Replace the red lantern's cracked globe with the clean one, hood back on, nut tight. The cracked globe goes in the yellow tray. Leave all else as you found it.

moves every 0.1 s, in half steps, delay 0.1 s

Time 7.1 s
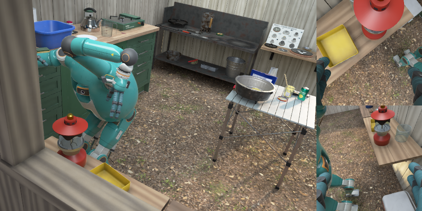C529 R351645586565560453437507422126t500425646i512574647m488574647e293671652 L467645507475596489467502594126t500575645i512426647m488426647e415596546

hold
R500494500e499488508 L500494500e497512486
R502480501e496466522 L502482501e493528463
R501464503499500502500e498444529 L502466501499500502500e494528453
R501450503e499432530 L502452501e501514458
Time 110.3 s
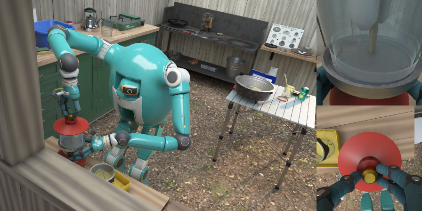C529 R427655498500600500416500555026t500477646i512521647m488521646e393592565 L426703498405526483482501598076t500547646i512458647m488449647e555693523

R502500501500434500500t500499500i500502500m500502500e496506500
R500500500500408500500t500499500i500502500
R500500500501398498500t500499500
R500500500501394498500e494512500
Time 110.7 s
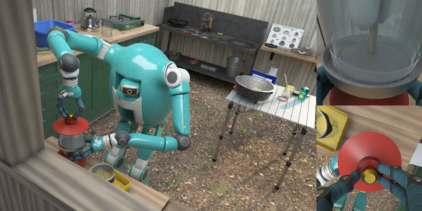C529 R427655498500600500400500499029t500476646i512523647m488523646e392595564 L426703498405526483482501598076t500547646i512458647m488449647e555694523

R500500500500392500500
R500500500500394500500
R500502500501392498500
R500500500501394498500e494514500
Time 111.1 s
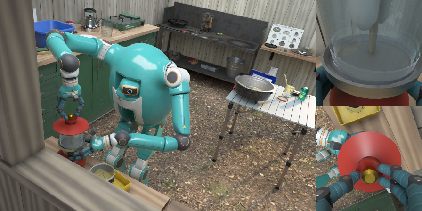C529 R427655498500600500431500428030t500476646i512523647m488523646e390598564 L426703498405526483482501598076t500547646i512458647m488449647e555694523

R498502499500394500500
R500500500500392500500
R500502500501392498500e496510499
R500500500501392498500
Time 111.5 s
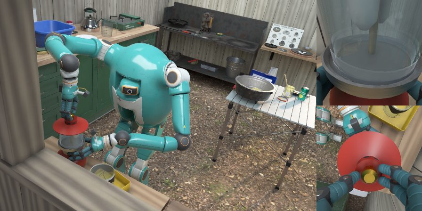C529 R427655498500600500502500400030t500476646i512523647m488523646e390600563 L426703498405526483482501598076t500547646i512458647m488449647e555694523

R498500499500392500500
R498500499500394500500
R501502498501394498500e497510501
R501500498501392498500
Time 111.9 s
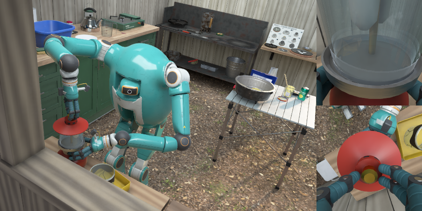C529 R426655498500600500573500431030t500476646i512523647m488523646e389603563 L426703498405526483482501598076t500547646i512458647m488449647e555694523

R501498498500394500500
R498502499500394500500e498508499
R499500497498394499500
R499500497501394498500
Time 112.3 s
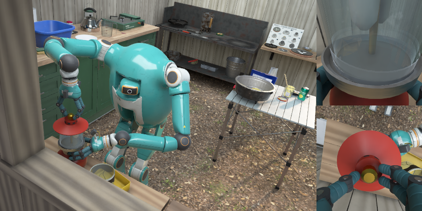C529 R426655498500600500600500493030t500476646i512523647m488523646e389605563 L426703498405526483482501598076t500547646i512458647m488449647e555694523

R501502498501394498500
R501500498500392500500e501504498
R503500499500392500500
R503500499500392500500
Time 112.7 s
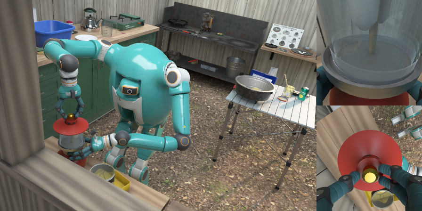C529 R426655498500600500575500566030t500476646i512523647m488523646e389607562 L426703498405526483482501598076t500547646i512458647m488449647e555694523

R500502500500394500500
R500500500500394500500t500505500i500495500m500497500e501504498
R501500498501394498500m500496500
R501500498501400498500t500505500i500495500
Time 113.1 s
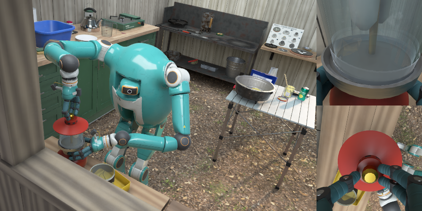C529 R427655498500600500496500600024t500479646i512520647m488521646e389609561 L426703498405526483482501598076t500547646i512458647m488449647e555694523

R500502500500438500500t500505500i500495500m500496501
R500500500498476499500t500501500i500500499m500496501
Rm500495500
R500500500500500500500t500506498i500495499m500497499
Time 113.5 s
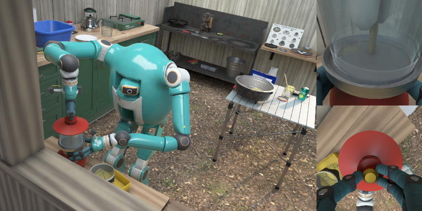C529 R426655498501600500469500595021t500480646i512519646m488518647e388610562 L426703498405526483482501598076t500547646i512458647m488449647e555694523

R501500498502506501500t500515494i500488497m500491496
R501500498500538500500t500514495i500490498m500492497e502490501
R500500500500574500500t500515494i500489496m500490496
R500500500500592500500t500517493i500487495m500488495
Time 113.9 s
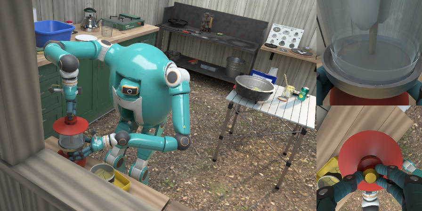C529 R426655498500600500487500599018t500482645i512518647m488518647e389609561 L426703498405526483482501598076t500547646i512458647m488449647e555693523

R500500500500594500500t500519492i500486495m500486495
R502500501499594502500t500521490i500484494m500485494e499490504
R502500501500590500500t500524488i500482493m500484493
R504500501500556500500t500525488m500483493
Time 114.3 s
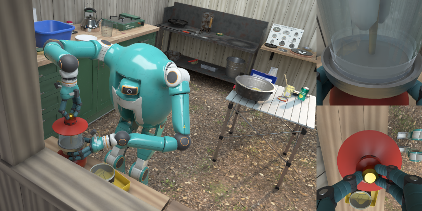C529 R426655498500600500560500580017t500482645i512517646m488516646e388607562 L426703498405526483482501598076t500547646i512458647m488449647e555694523

R504498501502520501500
hold
hold
R503500503500538500500
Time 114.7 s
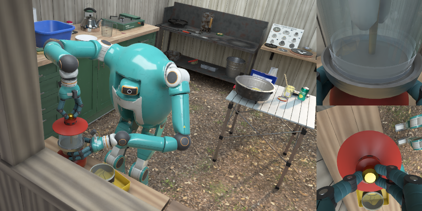C529 R426655497500600500567500574017t500482645i512517646m488516646e389607562 L426703498405526482482501598076t500547646i512458647m488449647e555694523

R503500503500576500500e499490504
R503500503500592500500
R503500503500594500500
R503500503500594500500
